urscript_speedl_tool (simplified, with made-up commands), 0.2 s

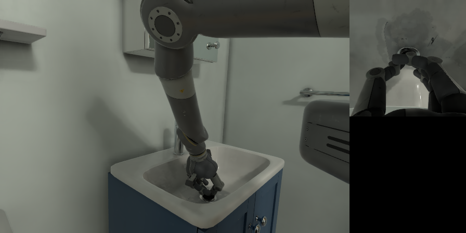R 144 392 749, 30 88 37, -79 0 62, 15, tips 0 -19 176, 30 -21 141, 0 19 179, -30 28 178. Camera 1132, 1 15 99, 100 -4 0

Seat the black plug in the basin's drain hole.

speedl(in_tool([0.015, 0.002, 0.032, 0.00, 0.00, 0.00]), a=5)
rq_move(255)
set_thumb([0.000, 0.000, 0.000])
set_index([0.000, 0.000, 0.000])
set_middle([0.000, 0.000, 0.000])
set_ring([0.000, 0.000, 0.000])
